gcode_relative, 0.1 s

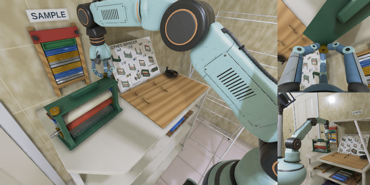R 621 100 211, 3 -10 -99, 91 41 -1, 23, tips 0 -20 146, 16 10 144, -18 8 147. Base. Camera 102 371 524, 57 -56 -60, -68 -73 3

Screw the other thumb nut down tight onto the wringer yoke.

G91 G1 X-0.1 Y-0.1 Z0.4 A0.5 B-1.1 C-11.2 S8.3
